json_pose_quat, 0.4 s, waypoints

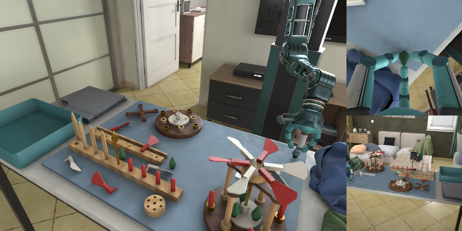R 431 198 51, 0 0 -100, -99 -15 0, 29, tips 0 -22 153, 20 12 152, -20 11 153. Base. Camera 1202 250 566, -67 -54 -52, -63 77 1
{"arm": {"position": [0.431, 0.198, 0.051], "rotation": [0.001, 0.757, -0.654, -0.001], "gripper": 0.029, "thumb": [0.000, -0.022, 0.153], "index": [0.020, 0.012, 0.152], "middle": [-0.020, 0.011, 0.153]}, "base": [0.000, 0.000, 0.000]}

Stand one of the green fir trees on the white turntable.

{"arm": {"position": [0.431, 0.197, 0.032], "rotation": [0.000, 0.757, -0.654, -0.001], "gripper": 0.005, "thumb": [0.000, -0.016, 0.153], "index": [0.015, 0.008, 0.153], "middle": [-0.013, 0.007, 0.153]}}
